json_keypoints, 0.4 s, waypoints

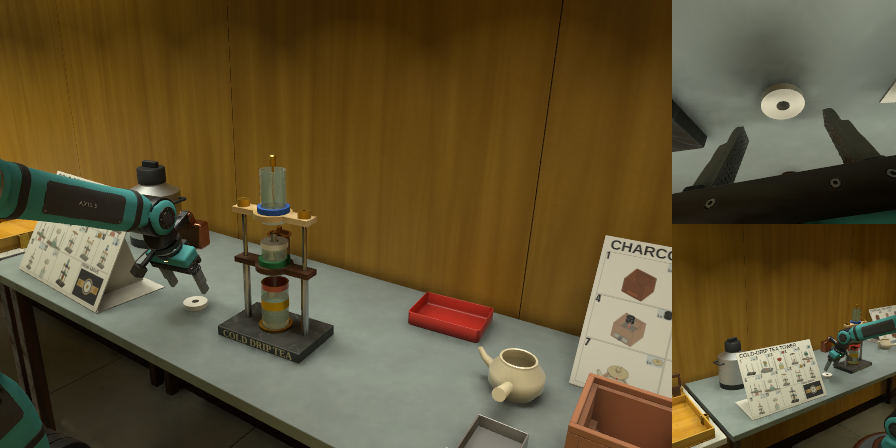R 490 -14 72, 44 -2 -90, 3 100 0, 81. Base. Camera -437 -763 610, 88 35 -32, 37 -93 1
{"arm": {"points": [437.9, -11.9, 180.0, 488.4, -64.7, 72.1, 491.9, 36.8, 71.8]}, "base": [0.0, 0.0, 0.000]}

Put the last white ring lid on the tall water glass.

{"arm": {"points": [460.6, -13.7, 130.5, 511.8, -65.8, 22.6, 514.3, 35.6, 22.6]}, "base": [0.0, 0.1, 0.000]}
